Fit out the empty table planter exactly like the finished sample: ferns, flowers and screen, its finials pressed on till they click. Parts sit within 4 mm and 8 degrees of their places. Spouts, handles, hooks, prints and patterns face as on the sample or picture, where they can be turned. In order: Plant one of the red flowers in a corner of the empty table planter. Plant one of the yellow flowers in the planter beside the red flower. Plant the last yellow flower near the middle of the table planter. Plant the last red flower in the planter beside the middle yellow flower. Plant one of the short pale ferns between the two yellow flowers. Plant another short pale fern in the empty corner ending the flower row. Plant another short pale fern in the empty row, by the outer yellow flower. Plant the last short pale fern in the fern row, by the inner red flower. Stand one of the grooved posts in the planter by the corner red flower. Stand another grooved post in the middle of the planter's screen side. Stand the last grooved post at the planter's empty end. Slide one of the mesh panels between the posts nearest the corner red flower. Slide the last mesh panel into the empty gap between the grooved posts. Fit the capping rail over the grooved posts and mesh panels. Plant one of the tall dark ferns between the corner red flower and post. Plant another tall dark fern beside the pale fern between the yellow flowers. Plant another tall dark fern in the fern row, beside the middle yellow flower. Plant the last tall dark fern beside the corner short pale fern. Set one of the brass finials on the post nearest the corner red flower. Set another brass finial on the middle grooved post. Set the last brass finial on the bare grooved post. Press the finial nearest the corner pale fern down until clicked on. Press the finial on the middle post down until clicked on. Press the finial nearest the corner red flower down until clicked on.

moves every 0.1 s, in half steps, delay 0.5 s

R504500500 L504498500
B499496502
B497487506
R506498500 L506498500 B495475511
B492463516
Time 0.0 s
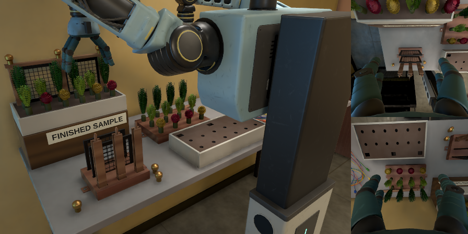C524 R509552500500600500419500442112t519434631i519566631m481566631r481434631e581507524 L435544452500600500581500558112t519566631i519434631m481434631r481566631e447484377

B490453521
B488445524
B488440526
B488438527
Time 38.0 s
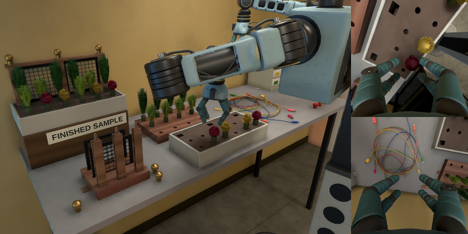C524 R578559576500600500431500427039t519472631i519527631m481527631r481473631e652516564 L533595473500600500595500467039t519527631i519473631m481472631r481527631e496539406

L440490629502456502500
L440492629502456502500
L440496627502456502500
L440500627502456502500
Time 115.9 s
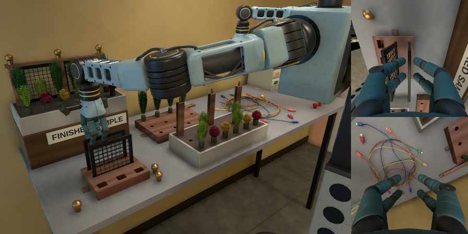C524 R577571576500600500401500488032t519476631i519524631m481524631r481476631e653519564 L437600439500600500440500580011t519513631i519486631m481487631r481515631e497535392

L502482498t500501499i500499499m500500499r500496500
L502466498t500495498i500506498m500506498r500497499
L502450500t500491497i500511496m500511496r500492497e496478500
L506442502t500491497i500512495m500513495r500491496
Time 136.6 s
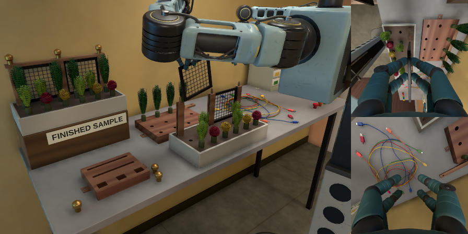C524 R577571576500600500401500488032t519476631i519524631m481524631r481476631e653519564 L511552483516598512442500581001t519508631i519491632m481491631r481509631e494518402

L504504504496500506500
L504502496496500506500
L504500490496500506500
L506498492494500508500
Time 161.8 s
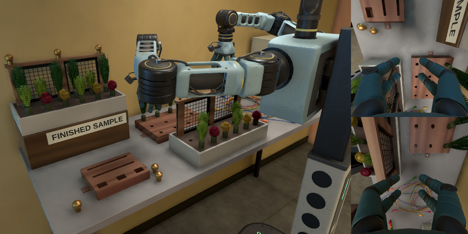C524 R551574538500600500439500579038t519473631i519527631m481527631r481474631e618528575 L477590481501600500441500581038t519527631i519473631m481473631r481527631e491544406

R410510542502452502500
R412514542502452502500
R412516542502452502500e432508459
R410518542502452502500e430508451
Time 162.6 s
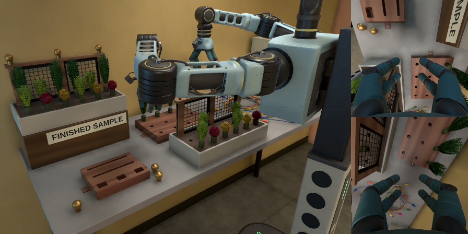C524 R527572549501600500411501546038t519473631i519527631m481527631r481473631e601530567 L478590481500600500441500581038t519527631i519473631m481473631r481527631e491544406

R471566515502482504500
R488562509
R498554504
R502544502
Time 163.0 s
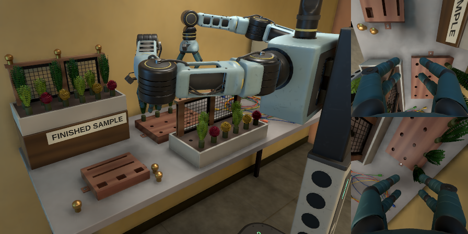C524 R513577556501600499403501522038t519473631i519527631m481527631r481473631e589532558 L478590481501600500441500581038t519527631i519473631m481473631r481527631e491544406

R502530500
R504522498
hold
R504504500
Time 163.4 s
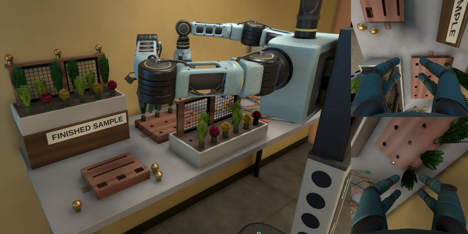C524 R509587558500600500401500514038t519473631i519527631m481527631r481473631e586538556 L478590481501600500441500581038t519527631i519473631m481473631r481527631e491544406

hold
hold
hold
Rt500504500i500495500m500495500r500505500
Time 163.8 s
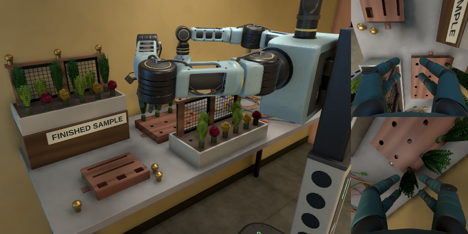C524 R509592558500600500401500514038t519473631i519527631m481527631r481473631e586540556 L478590481501600500441500581038t519527631i519473631m481473631r481527631e491544406

R504500502
Rt500504500i500495500m500495500r500505500
Rt500504500i500495500m500495500r500505500
Rt500504500i500495500m500495500r500505500
Rt500504500i500495500m500495500r500505500
Rt500504500i500499500m500501500r500500499
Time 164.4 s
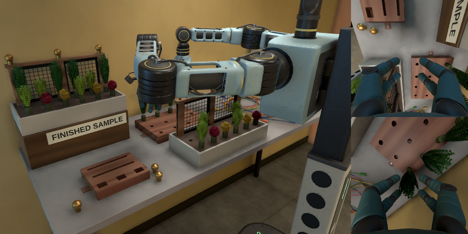C524 R509592558500600500401500514032t519476631i519524631m481524631r481476631e586540556 L478590481501600500441500581038t519527631i519473631m481473631r481527631e491544406

R504496500t500502499i500495498m500495498r500506498
R504482500t500503499i500493498m500493498r500507498
R504464500t500501499i500493498r500506498
R504446498i500495498m500494498
R508434496m500495499
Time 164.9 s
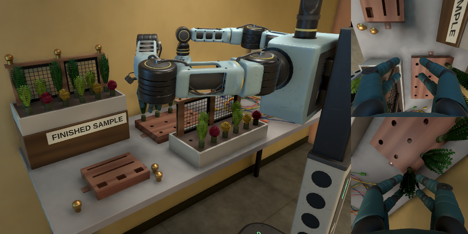C524 R509592558500600500401500515024t519480631i519520632m481521632r481479632e586540556 L478590481501600500441500581038t519527631i519473631m481473631r481527631e491544406

R520418489500496500500i500496499e508458500
R537402478500492500500e523448513
R560398463500486500500
R582402450500482500500
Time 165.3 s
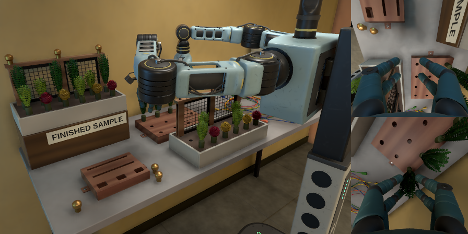C524 R509587558500600500401500515023t519480631i519519631m481520631r481479631e586538556 L478590481501600500441500581038t519527631i519473631m481473631r481527631e491544406

R597410441500480498500t500503499i500495498
R605418435500478498500m500494498r500507498
R609422433498476498500e566456531
R609426431498476498500e565446521
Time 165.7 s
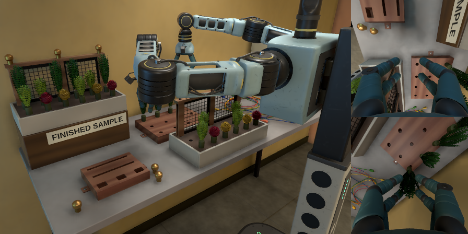C524 R513573555499600500401499511023t519480631i519519631m481520631r481479631e589530558 L478590481501600500441500581038t519527631i519473631m481473631r481527631e491543406

R611426431498476498500i500495499r500506499e569438513
R611426431498474498500e564440505
R611426431498474496500e560446501
R611428431500474496500e562442493
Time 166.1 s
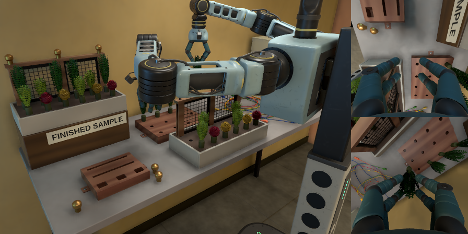C524 R528559545499600501400499498023t519480630i519519631m481520631r481480631e600524565 L478590481501600500441500581038t519527631i519473631m481473631r481527631e491543406

R611428431500476496500e558446489
R609432429498476498500e554454489
R607446431498476498500
R599470437498478498500
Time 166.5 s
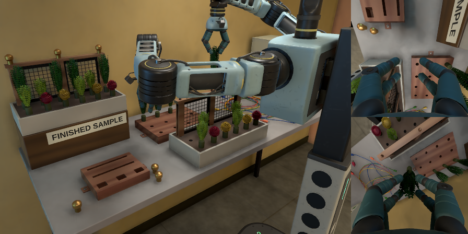C524 R546547534498600501401498484023t519480630i519519631m481520631r481479631e612514567 L478590481501600500441500581038t519527631i519473631m481473631r481527631e491544406

R582512450498482498500
R558558465498488498500
R533598480e513532523
R516624491500496498500e505540526
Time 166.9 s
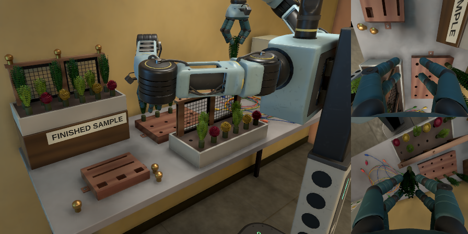C524 R563536522499600501404499471023t519480630i519519631m481520631r481479631e621506565 L478590481501600500441500581038t519527631i519473631m481473631r481527631e491544406

R508636496500498498500e497546526
R506636498
R506622498
R506604498
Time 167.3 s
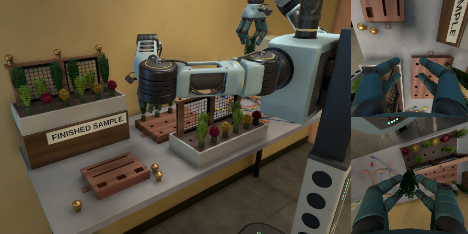C524 R574542515499600500407499463023t519480630i519519631m481520631r481479631e626508568 L478590481501600500441500581038t519527631i519473631m481473631r481527631e491544406

R504576498
R504554500
R502536500
R502524500
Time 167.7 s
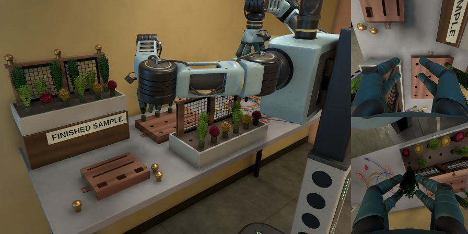C524 R574564515500600501407500462023t519480630i519519631m481520631r481479631e624515572 L478590481501600500441500581038t519527631i519473631m481473631r481527631e491544406

hold
hold
hold
hold
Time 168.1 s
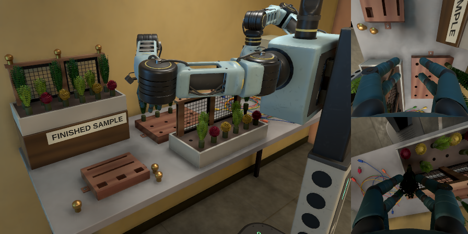C524 R574575515500600500407500462023t519480630i519519631m481520631r481479631e623520573 L478590481501600500441500581038t519527631i519473631m481473631r481527631e491544406

R502504502
R500512506
R500520506498500500500
R502526504
R502530500
R504532500
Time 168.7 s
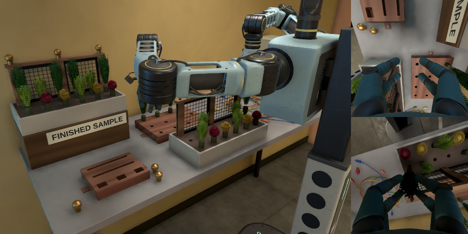C524 R574577515500600500407500462023t519480630i519519631m481520631r481479631e623521574 L478590481501600500441500581038t519527631i519473631m481473631r481527631e491544406

R502530498
R502528500
R502520500
hold
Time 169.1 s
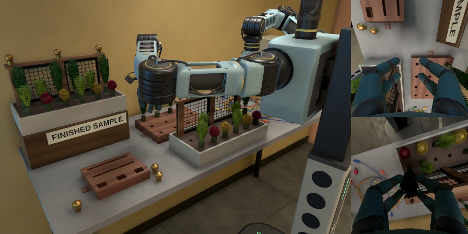C524 R574580516500600499407500462023t519480630i519519631m481520631r481479631e623523575 L478590481501600500441500581038t519527631i519473631m481473631r481527631e491544406

hold
Rt500501500i500496499m500495499
hold
hold
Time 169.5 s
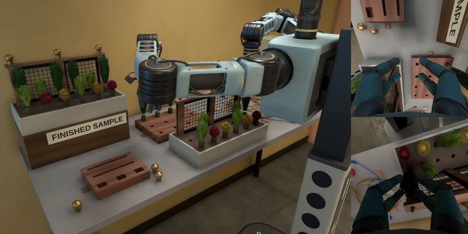C524 R574586516500600499407500462023t519480630i519519631m481520631r481479631e622525575 L478590481501600500441500581038t519527631i519473631m481473631r481527631e491544406

Ri500498499m500497499r500504499 L507480512500502500500
R502496500t500501500i500499500m500500499r500501500 L511464529500506500500
R504482500t500498500i500502500m500502500r500498500 L519454567500514500500
R504462502i500502500m500502500r500497500 L527456601500522500500
R504436506t500498500r500498500 L534464625500528502500
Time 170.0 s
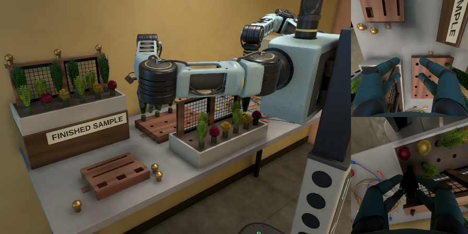C524 R574586516500600499407500462023t519480631i519519631m481520631r481479631e622525575 L478590481501600500441500581038t519527631i519473631m481473631r481527631e491544406

R509422514 L536470636500530502500
R520432541i500502500m500501500r500499500 L539476640502532502500
R534454575i500502500 L539480642502532502500
R545478602t500499500i500502500 L541482644502532502500
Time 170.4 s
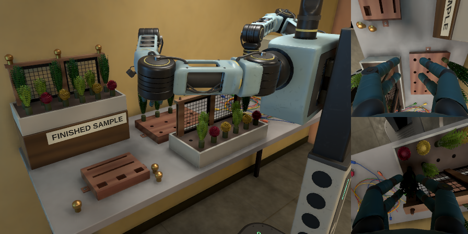C524 R574584516500600500407500462026t519479631i519521631m481522631r481478631e622524575 L480584489501600500447501585038t519527631i519473631m481473631r481527631e489542415

R552492618e625540512 L541482644502532502500
R554498622 L541488642502530502500
R554500622 L536496636502530502500
R554500622 L531514613502526502500
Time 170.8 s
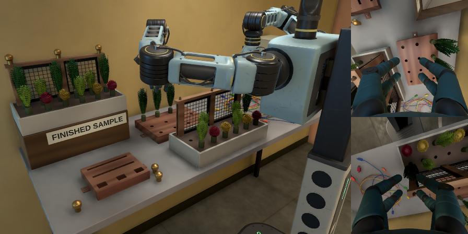C524 R576573521500600499407499462028t519478631i519522631m481523631r481476631e630523576 L485579512501600499462501593038t519527631i519473631m481473631r481527631e489539438

R554500622 L524532587502520502500
R552500622 L514552551
R550502618 L505560524
R545500608 L500558504
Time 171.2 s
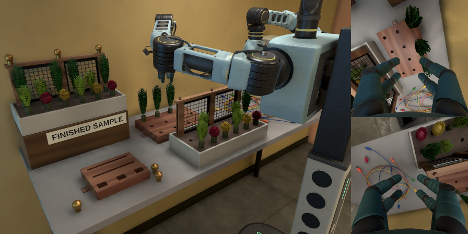C524 R584572541499600498407499462030t519477631i519523631m481523631r481476631e651530577 L491577536501600499479501598038t519527631i519473631m481473631r481527631e499537461

R540500594 L498548498
R533500573 L500536496502500500500
R524500551 L500524498
R515500527 L500514496
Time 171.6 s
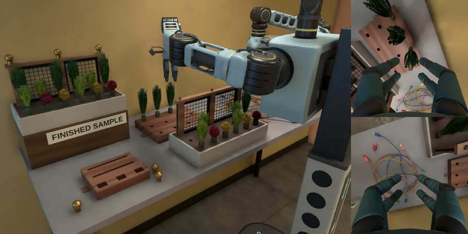C524 R593572561499600498407499462030t519477631i519523631m481523631r481476631e666537573 L495584547500600499488501599038t519527631i519473631m481473631r481527631e507539473

R507500512
hold
hold
hold
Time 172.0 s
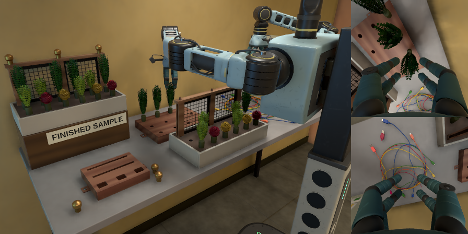C524 R598572575500600498407499462030t519477631i519523631m481523631r481476631e671539571 L495591548500600500488500599038t519527631i519473631m481473631r481527631e506542472

hold
hold
R498498496
R496496494
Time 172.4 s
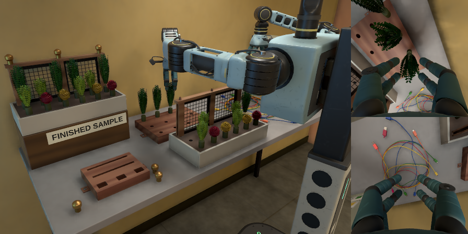C524 R599572577500600499407500462030t519477631i519523631m481523631r481476631e672540571 L494592548500600500488500599038t519527631i519473631m481473631r481527631e506542472

hold
hold
hold
hold
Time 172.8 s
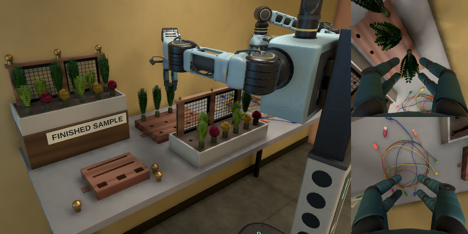C524 R599572577500600499407500462030t519477631i519523631m481523631r481476631e672540571 L494592548500600500488500599038t519527631i519473631m481473631r481527631e506542472

Lt500495500i500505500m500505500r500495500
hold
L500498494t500495500i500505500m500505500
Lt500495500i500505500m500505500r500495500
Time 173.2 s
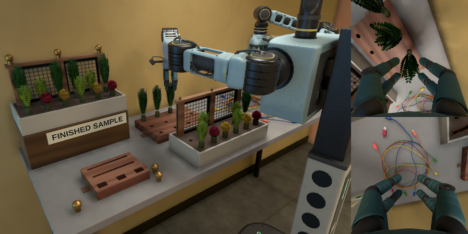C524 R599572576500600499407500462030t519477631i519523631m481523631r481476631e671540571 L494592548500600500488500599038t519527631i519473631m481473631r481527631e506542472

Lt500495500i500505500m500505500r500495500
Lt500495500i500505500m500505500
Lt500499500i500502500m500501500r500495500
L502496498t500497499i500504499m500504499r500496499
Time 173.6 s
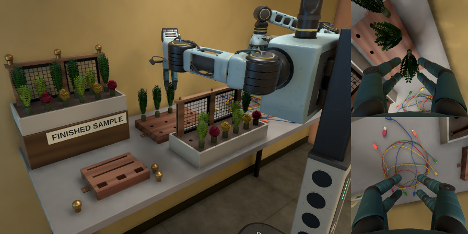C524 R599572577500600499407500462030t519477631i519523631m481523631r481476631e671540571 L494592548500600500488500599029t519522631i519477631m481477631r481523631e506542472

L502482498t500496498i500507498m500507498r500495498
L502464496
L502448496
L502436494500502500500i500506498
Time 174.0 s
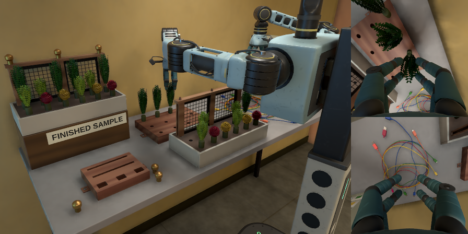C524 R599572576500600499407500462030t519477631i519523631m481523631r481476631e671540571 L494592547500600500488500599023t519519632i519480632m481480632r481520631e506542471

L511420485500506500500
L527406471500510500500
L548398454500518500500
L565400437500526500500
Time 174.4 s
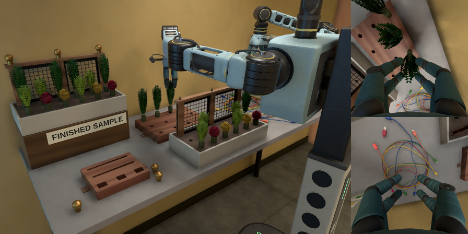C524 R599572577500600499407500462030t519477631i519523631m481523631r481476631e671540571 L494588547500600500488500599022t519519631i519481631m481481631r481519631e506540472

L579408424500532500500e471444441
L586416418500534500500e477432435
L590422414498536498500e487424435
L592426412498536498500e493430438
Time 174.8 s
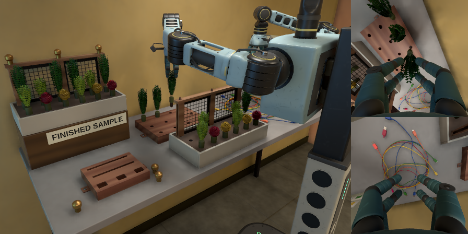C524 R599572577500600499407500462030t519477631i519523631m481523631r481476631e671540571 L498573544500600500493500600022t519519631i519481631m481481631r481519631e505534469

L592426412498538498500e503428442
L594426412498538498500e508436448
L594426412498538498500e514438451
L594426414498536498500e518440455
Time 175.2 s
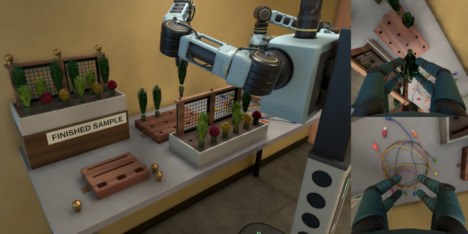C524 R599572576500600499407500462030t519477631i519523631m481523631r481476631e671540571 L511559532499600501512499599022t519519631i519481631m481481631r481519631e500524458

L592428414498536498500e518448461
L592430414498536498500e517458469
L588448416498536498500e513470475
L582474422498534498500
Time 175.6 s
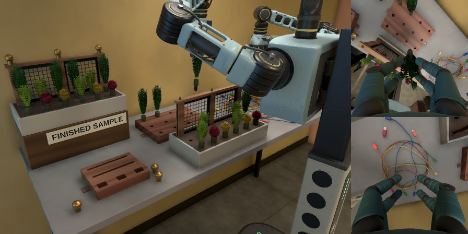C524 R599572576500600499407500462030t519477631i519523631m481523631r481476631e671540571 L526547518499600501532499595022t519519631i519481631m481481631r481519631e501513449

L565520439498526498500
L544564456498518498500
R500500498 L523602475498510498500
L511624487
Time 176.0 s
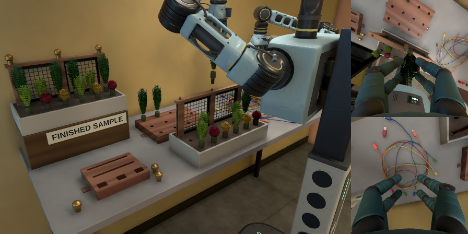C524 R599572576500600499407500462030t519477631i519523631m481523631r481476631e671539571 L541535505499600501551499586022t519519631i519481631m481481631r481519631e504505443

L504634494e472544503
L502634494e476544505
L502620494e478546509
L502600494e481548513
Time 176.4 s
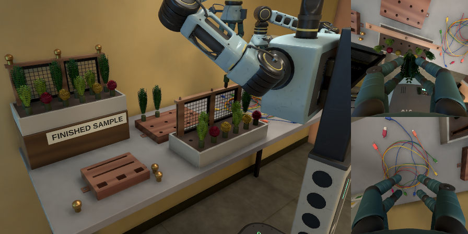C524 R599572576500600499407500462030t519477631i519523631m481523631r481476631e671539571 L550543497499600501561500579022t519519631i519481631m481481631r481519631e502507441

L502574496
L502552496
L500534498
L500522496
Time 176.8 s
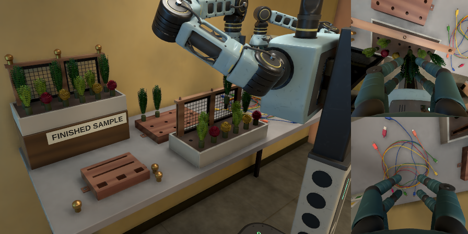C524 R599572577500600499407500462030t519477631i519523631m481523631r481476631e671540571 L550565497500600500561500579022t519519631i519481631m481481631r481519631e498514442

L500512498
hold
hold
hold
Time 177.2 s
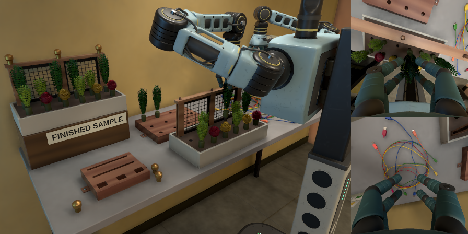C524 R599572577500600499407500462030t519477631i519523631m481523631r481476631e671540571 L550575497500600500561500579022t519519631i519481631m481481631r481519631e496519443

L502506496
L502512494
L502520494
L502526496
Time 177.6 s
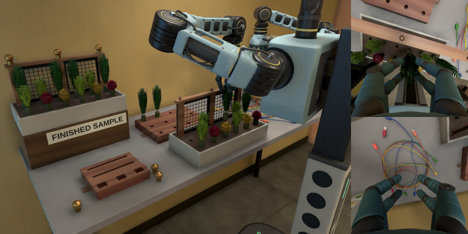C524 R599572577500600499407500462030t519477631i519523631m481523631r481476631e671540571 L550577497500600500561500579022t519519631i519481631m481481631r481519631e495520444

L502530496
L502530498
L500530498
L500528496
hold
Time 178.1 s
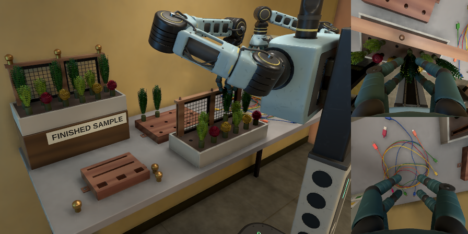C524 R599572577500600499407500462030t519477631i519523631m481523631r481476631e671540571 L551579496500600500561500579022t519519631i519481631m481481631r481519631e495521444

hold
hold
L500502498
hold
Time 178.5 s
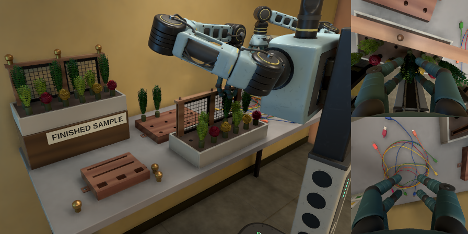C524 R599572577500600499407500462030t519477631i519523631m481523631r481476631e671540571 L551584496500600500561500579022t519519631i519481631m481481631r481519631e495523445

hold
Lt500498500i500502499m500503499r500498499
Lt500499500i500499500m500499500r500500501
L500500496t500502500i500498500m500498500r500502500
Lt500504500i500496500m500496500r500504500
Lt500508500i500493500m500492500r500508500
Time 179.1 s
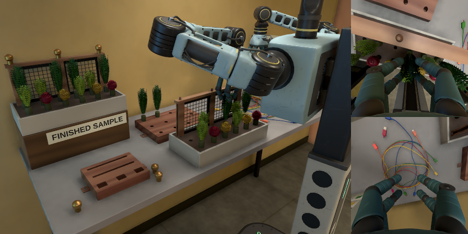C524 R599572577500600499407500462030t519477631i519523631m481523631r481476631e671540571 L551586496500600500561500579022t519519631i519481631m481481631r481520631e494524445

Lt500508500i500493500
Lt500505500i500495500m500495500r500504500
Lt500501500i500498500
L500490498
L500474498
L500458498m500501500
